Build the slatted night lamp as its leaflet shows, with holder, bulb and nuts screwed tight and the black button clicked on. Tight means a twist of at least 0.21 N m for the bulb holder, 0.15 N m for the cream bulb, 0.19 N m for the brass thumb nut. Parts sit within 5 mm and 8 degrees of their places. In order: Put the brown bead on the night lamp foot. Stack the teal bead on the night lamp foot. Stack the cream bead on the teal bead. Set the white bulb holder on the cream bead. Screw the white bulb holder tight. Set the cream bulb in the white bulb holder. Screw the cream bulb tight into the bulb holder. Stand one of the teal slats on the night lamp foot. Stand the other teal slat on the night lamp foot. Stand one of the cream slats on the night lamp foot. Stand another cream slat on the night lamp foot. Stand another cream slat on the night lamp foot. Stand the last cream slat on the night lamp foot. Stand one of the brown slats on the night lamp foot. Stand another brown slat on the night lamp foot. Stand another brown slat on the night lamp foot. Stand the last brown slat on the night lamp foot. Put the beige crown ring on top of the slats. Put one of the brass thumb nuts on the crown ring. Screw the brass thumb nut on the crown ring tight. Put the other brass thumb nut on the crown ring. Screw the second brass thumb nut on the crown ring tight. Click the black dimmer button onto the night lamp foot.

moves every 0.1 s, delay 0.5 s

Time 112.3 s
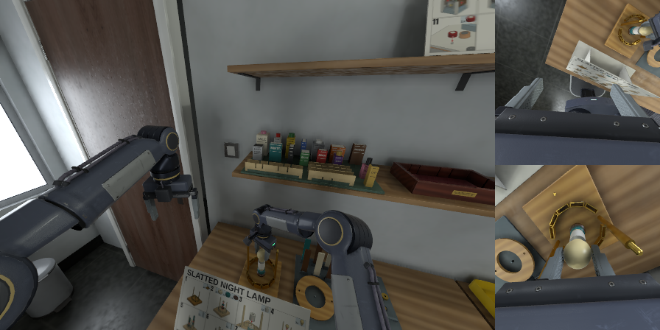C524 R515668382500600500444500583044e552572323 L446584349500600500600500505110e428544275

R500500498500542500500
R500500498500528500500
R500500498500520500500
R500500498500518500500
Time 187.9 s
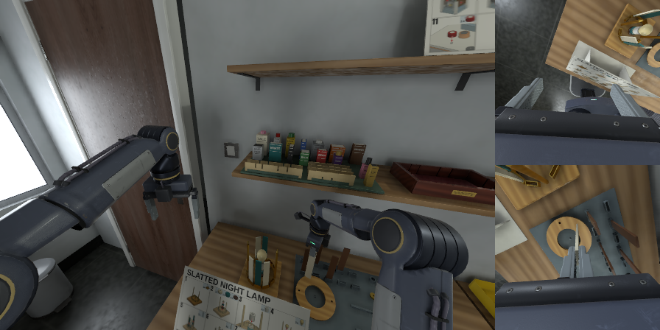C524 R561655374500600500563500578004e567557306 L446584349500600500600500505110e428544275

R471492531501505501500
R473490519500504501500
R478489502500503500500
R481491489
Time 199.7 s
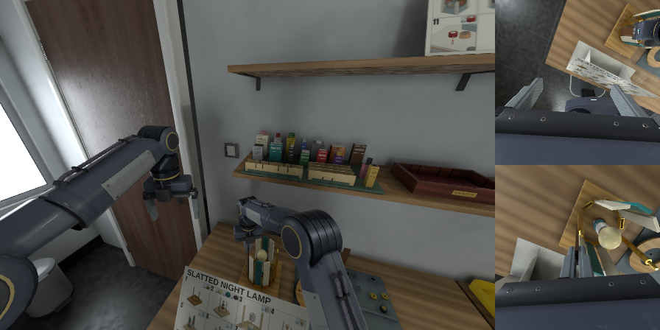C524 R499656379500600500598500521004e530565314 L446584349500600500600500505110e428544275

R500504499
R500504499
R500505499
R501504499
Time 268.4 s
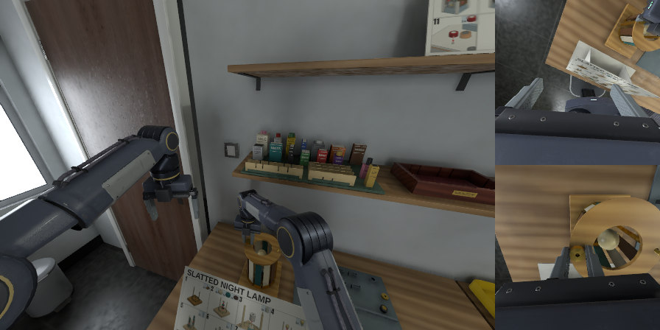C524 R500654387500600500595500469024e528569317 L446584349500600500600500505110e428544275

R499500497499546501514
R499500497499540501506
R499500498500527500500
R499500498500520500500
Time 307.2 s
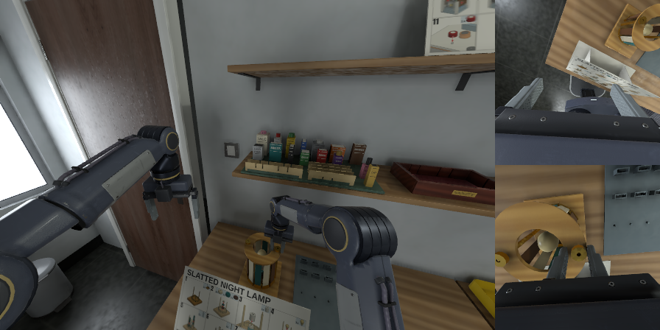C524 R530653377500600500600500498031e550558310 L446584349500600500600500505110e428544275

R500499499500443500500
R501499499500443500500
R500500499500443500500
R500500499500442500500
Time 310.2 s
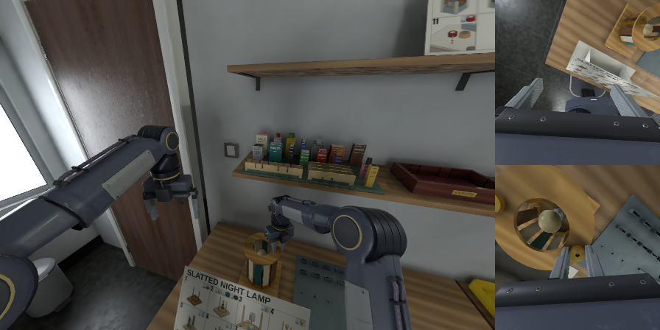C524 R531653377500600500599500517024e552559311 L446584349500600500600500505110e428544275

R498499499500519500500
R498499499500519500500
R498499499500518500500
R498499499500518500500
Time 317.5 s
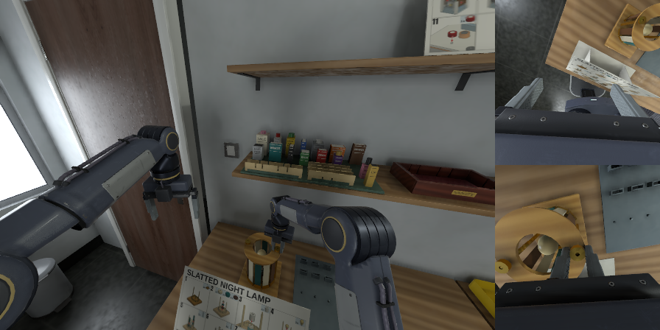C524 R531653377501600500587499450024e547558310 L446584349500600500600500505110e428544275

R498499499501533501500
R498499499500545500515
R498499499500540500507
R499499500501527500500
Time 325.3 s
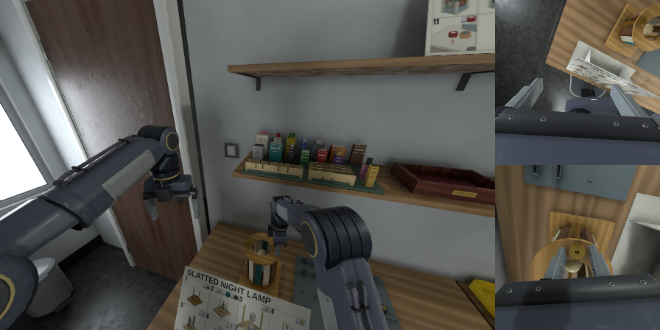C524 R531653377500600500504500400037e538557308 L446584349500600500600500505110e428544275

R501499499500444500500
R500499499500443500500
R500499499500444500500
R500499499500443500500
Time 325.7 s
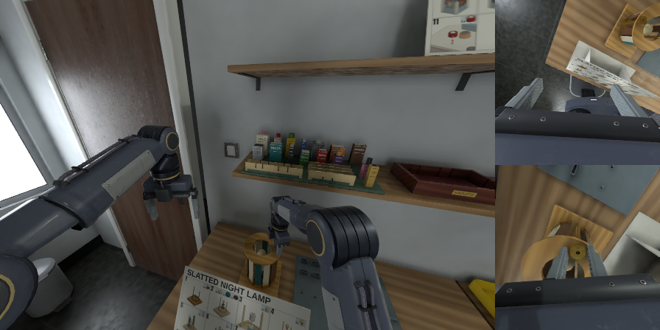C524 R531653377500600500532500405031e542557309 L446584349500600500600500505110e428544275

R500499499500443500500
R500499499500443500500
R500499499500443500500
R500500499500443500500
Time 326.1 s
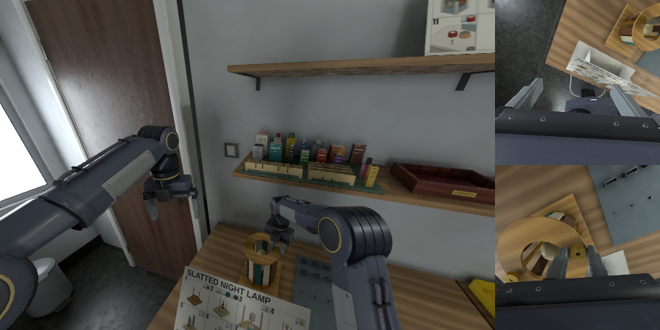C524 R531653377500600500590500457031e549558310 L446584349500600500600500505110e428544275

R500500499500443500500
R500499499500443500500
R501499499500442500500
R501500499500443500500
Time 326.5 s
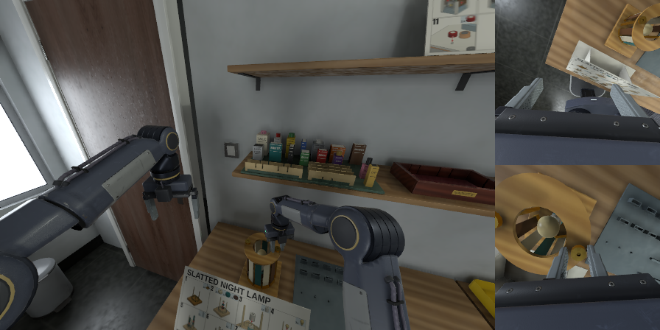C524 R531653377500600500592500539031e555559311 L446584349500600500600500505110e428544275

R500500499500444500500
R500499499500443500484
R500499499500443500500
R500499499500446500500
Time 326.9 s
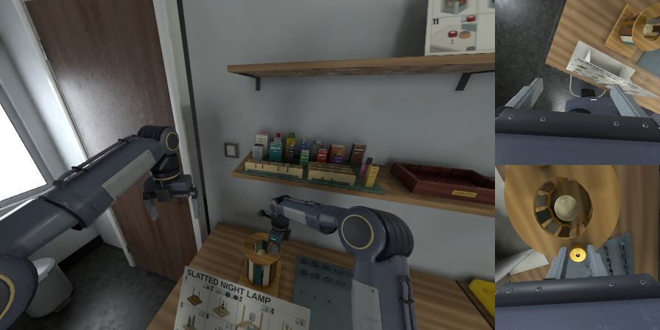C524 R530653377500600500532500595031e561562312 L446584349500600500600500505110e428544275

R500499499501466500500
hold
R499499500501498500500
hold
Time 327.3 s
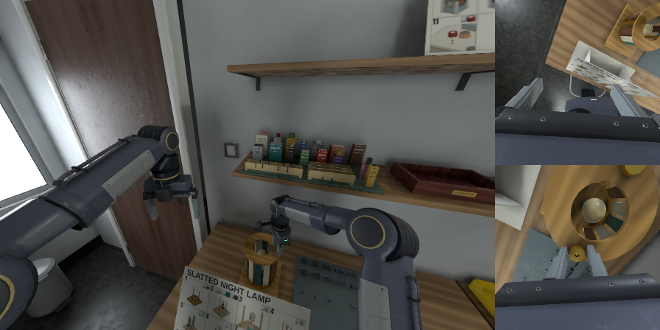C524 R531653377500600500452500588031e567564314 L446584349500600500600500505110e428544275

R499499500500500500490
hold
hold
R499499500500524500500
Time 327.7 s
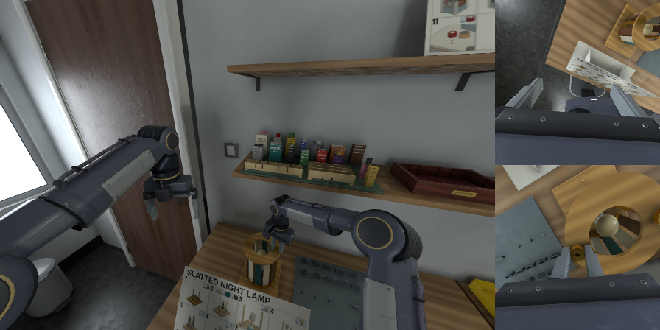C524 R531653377500600500421500561023e568565315 L446584349500600500600500505110e428544275

R499499500500547500500
R500499500501557500500
R500499499501558500500
R500499499501558500500
R500499499500558500500
R500499499500558500500
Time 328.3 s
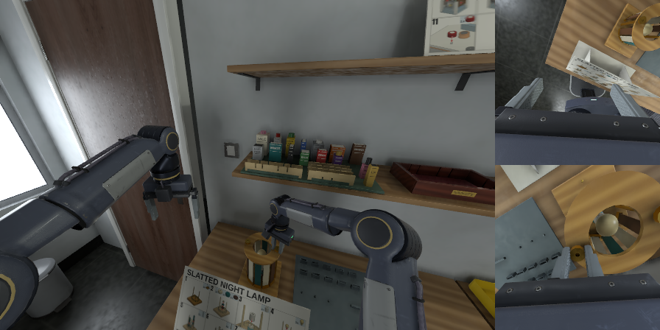C524 R531653377500600500436501577023e566564314 L446584349500600500600500505110e428544275

R500499498500558500500
R500499498500556500500
R500499498500554500500
R499499498500542500500
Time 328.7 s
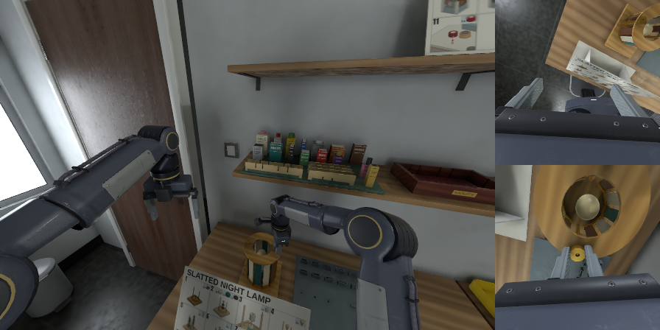C524 R531653377500600500514500599023e561562312 L446584349500600500600500505110e428544275

R499499498500528500500
R499499498500520500500
R499499498500519500500
R499499497500519500500
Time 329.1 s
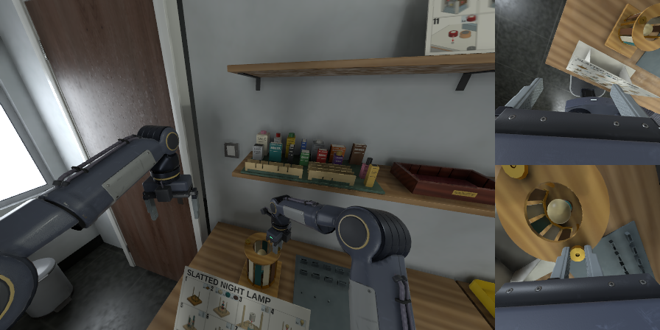C524 R531653377500600500583500556023e555559311 L446584349500600500600500505110e428544275

R499499497500519500500
R499499497500518500500
R499499497500518500500
R499499497500519500500
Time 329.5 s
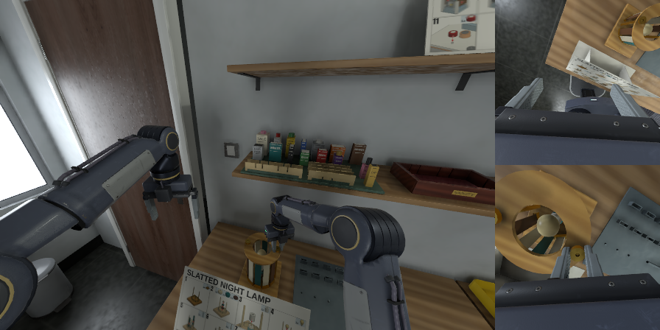C524 R531653377500600500599500517023e553559311 L446584349500600500600500505110e428544275

R498499497500519500500
R498499498500518500500
R498499498500518500500
R498499498500518500500
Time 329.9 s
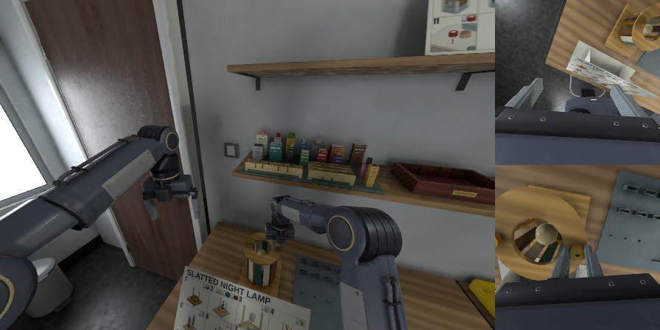C524 R531653377500600500599500489023e551558310 L446584349500600500600500505110e428544275

R498499498500518500500
R498499498500519500500
R498499498500519500500
R498499498500519500500
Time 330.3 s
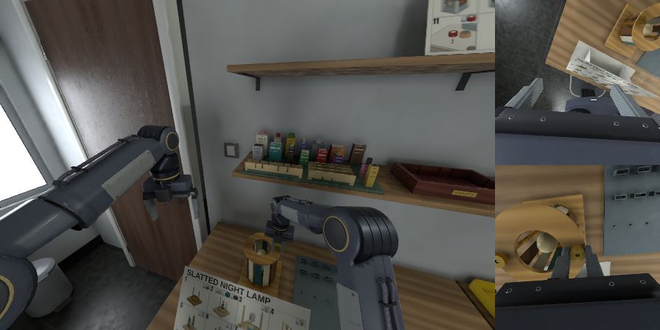C524 R531653377500600500592500462023e548558310 L446584349500600500600500505110e428544275

R498499498500519500500
R498499498500518500500
R498499498500518500500
R498499498500518500500
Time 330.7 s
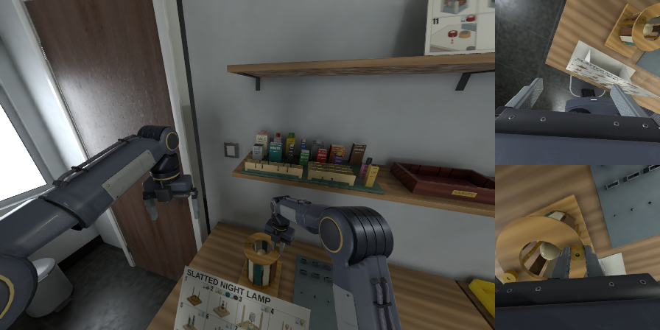C524 R531653377500600500578500438023e546557309 L446584349500600500600500505110e428544275

R498499498500518500500
R497499498500518500500
R497499498500521500514
R497499498500534501508
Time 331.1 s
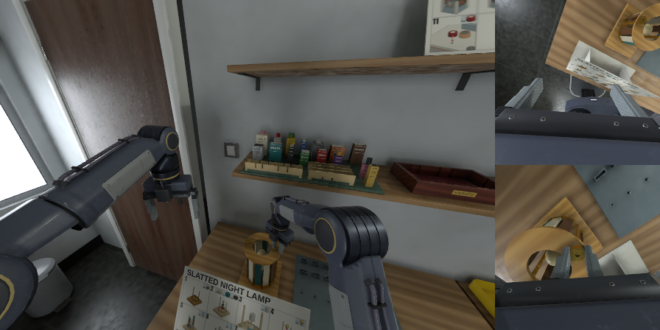C524 R531653377500600500558500419023e543557309 L446584349500600500600500505110e428544275

R497499498500543501500
R497499499500525500500
R499499499500497500500
R501500499500484500500
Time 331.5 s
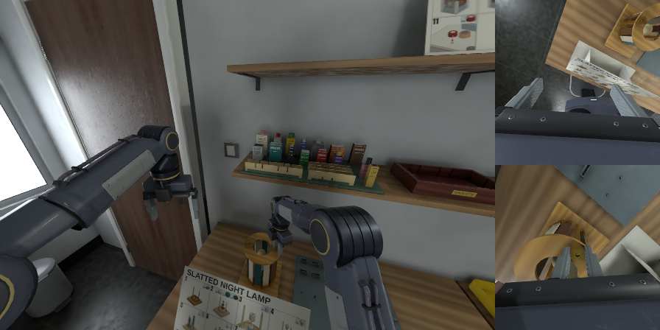C524 R531653377501600500534500406023e541557308 L446584349500600500600500505110e428544275

R501500499500481500500
R500499499500481500500
R501499499500478500500
R501499499500465500500
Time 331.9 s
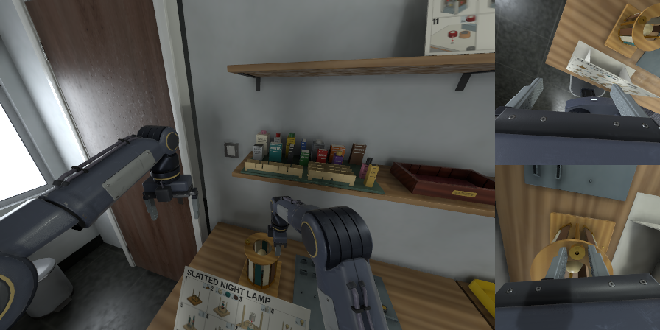C524 R530653377501600500494500400034e538557308 L446584349500600500600500505110e428544275

R500500499500452500500
R500499499500445500500
R500499499500443500500
R500499499500443500500
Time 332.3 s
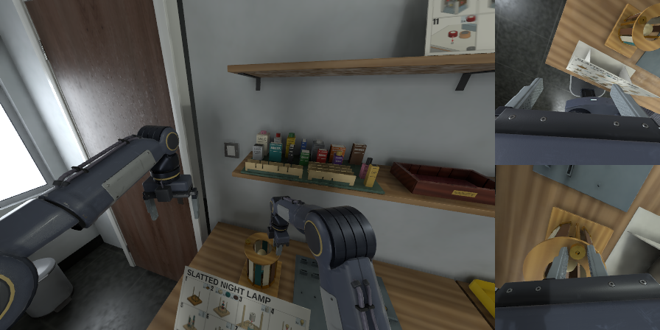C524 R531653377500600500522500402031e541557308 L446584349500600500600500505110e428544275

R500500499500443500500
R500499499500443500500
R501499499500443500500
R501499499500444500500
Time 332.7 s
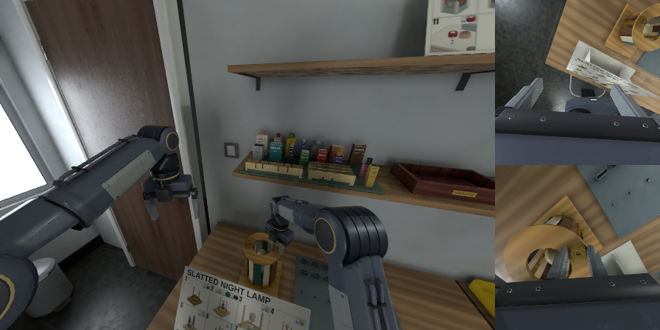C524 R530653377500600500580500440031e547558309 L446584349500600500600500505110e428544275

R500500499500442500500
R500500499500444500500
R500499499500443500500
R500499499500443500500
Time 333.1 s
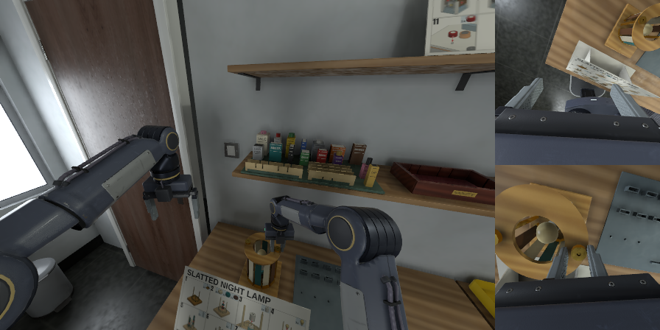C524 R530653377500600500598500518031e554559311 L446584349500600500600500505110e428544275

R500500499500443499500
R500500499500442499500
R500499499500444500484
R501499499500444500500
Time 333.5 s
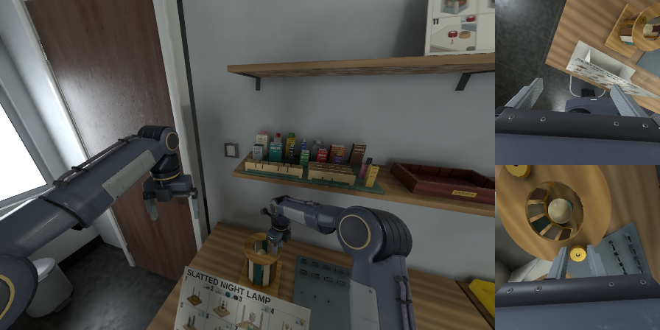C524 R531653377500600500552500585031e560561312 L446584349500600500600500505110e428544275

R501499499500447500500
R500499499500467500500
R499499500500487500500
hold
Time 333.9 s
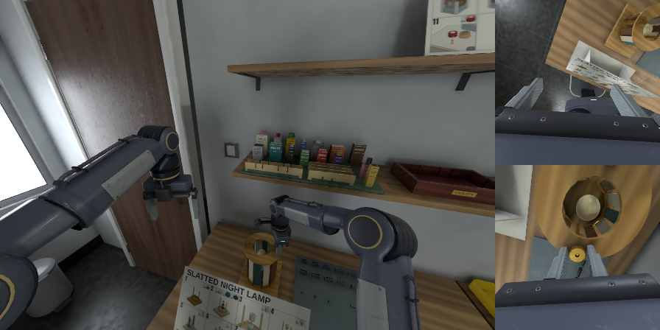C524 R530654377501600500471500596031e565564314 L446584349500600500600500505110e428544275

hold
hold
hold
R499499500501524500500
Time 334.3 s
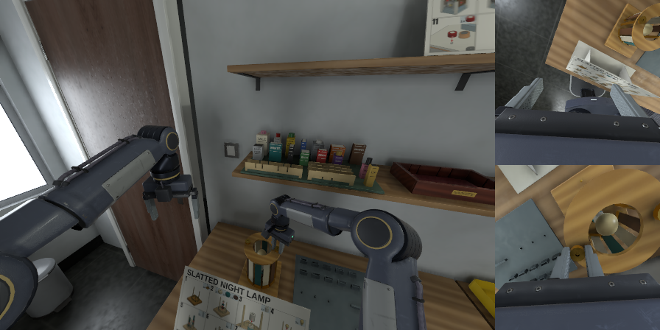C524 R531653377501600500422501562023e568566315 L446584349500600500600500505110e428544275

R499499500501547500500
R499499500501556500500
R499499499501558500500
R500499499501558500500
R500499499500558500500
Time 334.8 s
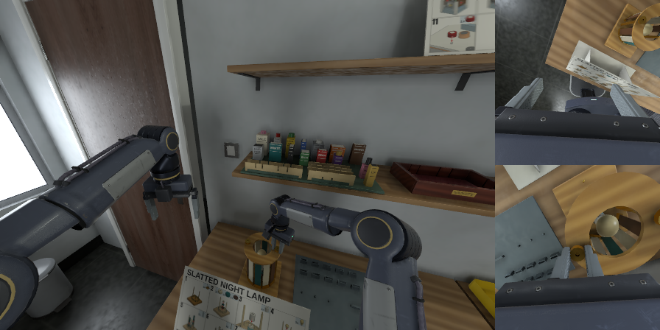C524 R531653377501600500429501571023e567565314 L446584349500600500600500505110e428544275

R500499499500558500500
R499499499501557500500
R499499498501557500500
R499499498500557500500
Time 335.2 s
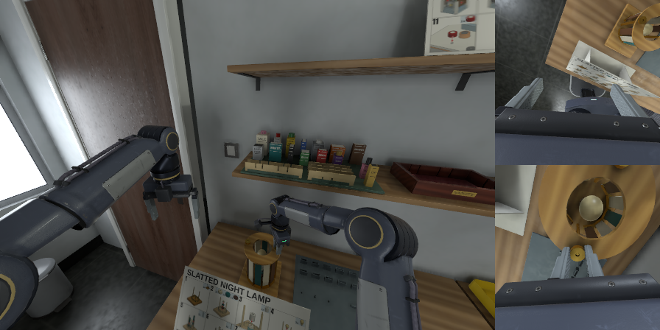C524 R531653377501600500504500600023e562562313 L446584349500600500600500505110e428544275

R499499498500557500500
R499499498500554500500
R499499498500541500500
R499499498500528500500
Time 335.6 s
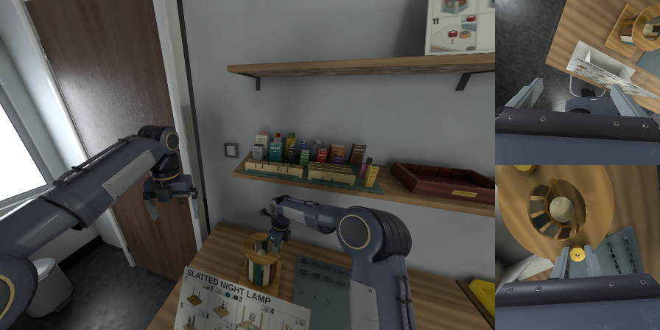C524 R531654377500600500577500563023e556560311 L446584349500600500600500505110e428544275

R499499498500520500500
R499499498500519500500
R498499498500518500500
R498499498500519500500
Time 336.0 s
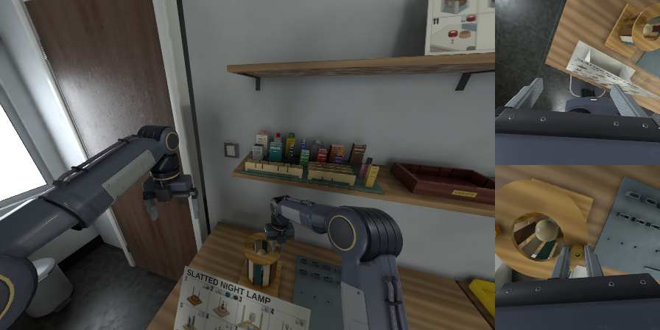C524 R531654377500600500600500494023e551558310 L446584349500600500600500505110e428544275

R498499498500518500500
R498499498500518500500
R498499498500519500500
R498499498500519500500
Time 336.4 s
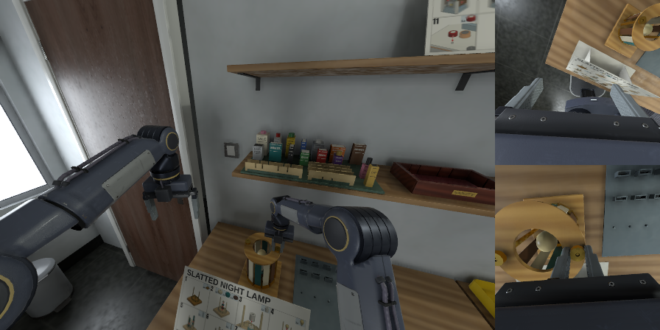C524 R531654377500600500594500465023e549558310 L446584349500600500600500505110e428544275

R498499498500518500500
R498499498500518500500
R498499498500518500500
R498499498500519500500
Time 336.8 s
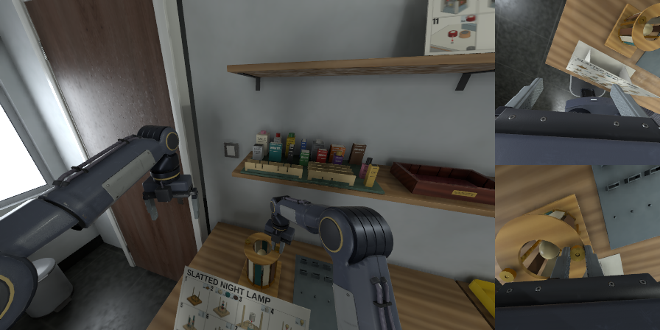C524 R531654377500600500580500441023e546558309 L446584349500600500600500505110e428544275

R498499498500518500500
R498499498500518500500
R498499498500519500500
R498499498500519500514
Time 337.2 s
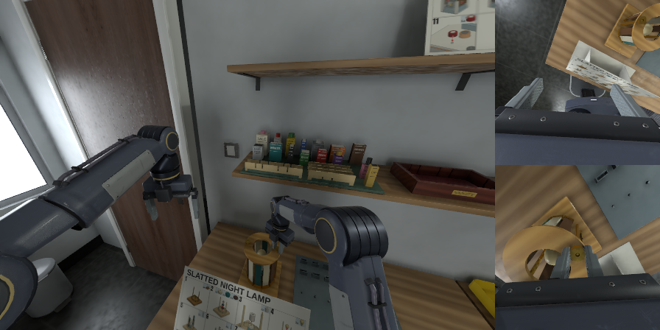C524 R531654377500600500561500421023e544557309 L446584349500600500600500505110e428544275

R498499499500518500508
R498499499500518500500
R498499499501519501500
R500500499500519500500
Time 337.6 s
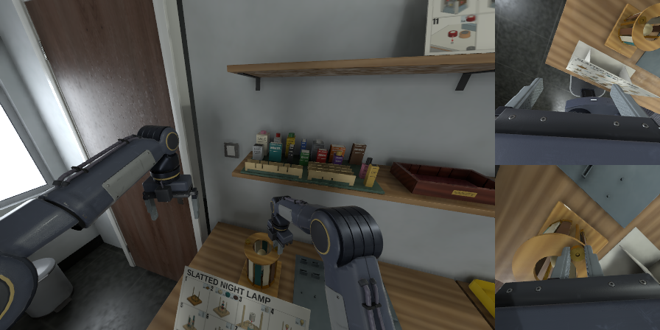C524 R531654377501600500537500407023e541557309 L446584349500600500600500505110e428544275

R501500498500519500500
R500500499500513500500
R500499499500487500500
R500499499500460500500
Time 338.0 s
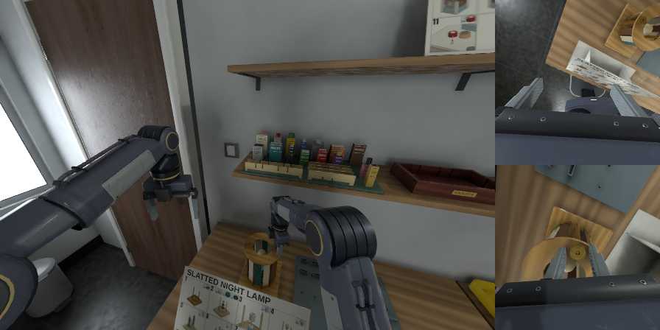C524 R531653377500600500510500401031e539557308 L446584349500600500600500505110e428544275

R501499499500445500500
R501499499500446500500
R501499499500458500500
R500499499500472500500
